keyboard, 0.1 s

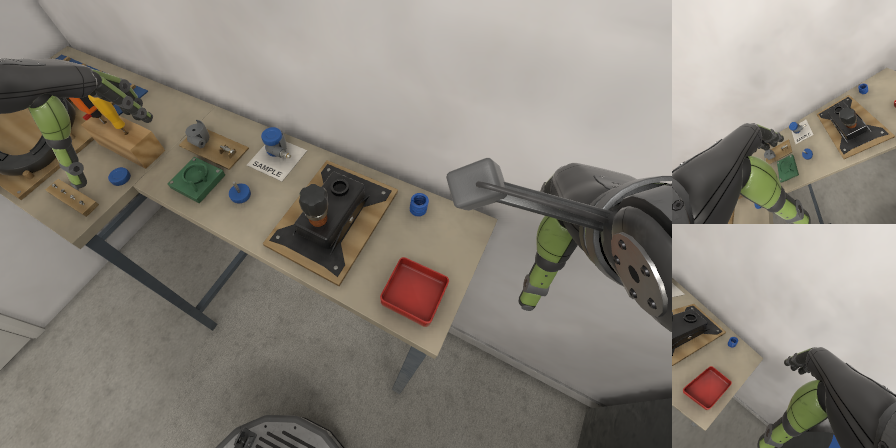R 179 337 166, 0 100 0, 41 0 91, 96, tips 15 -12 123, 21 106 124, 4 106 125, -13 107 122, -28 104 102. L -309 307 316, 0 100 0, -41 0 -91, 96, tips 15 12 123, 21 -106 124, 4 -106 125, -13 -107 122, -28 -104 102. Base. Camera 664, -7 85 51, 100 8 0

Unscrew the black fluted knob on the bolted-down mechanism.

R> s1 L> s1 B 24 3 -1.3
